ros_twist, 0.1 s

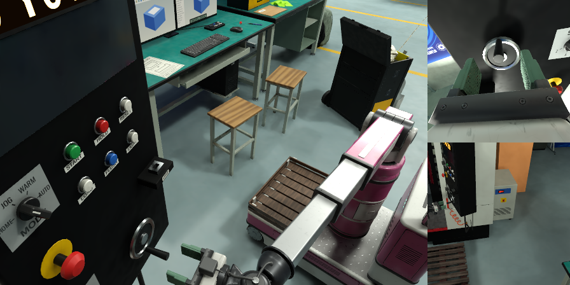R 173 1019 1002, 96 29 0, -29 96 0, 64. Camera -130 1266 1693, 48 -60 -64, -78 -63 0

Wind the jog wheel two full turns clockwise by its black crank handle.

twist: {linear: {x: 0.094, y: 0.026, z: 0.001}, angular: {x: 0.00, y: 0.00, z: 0.00}}
gripper: {position: 0.064}
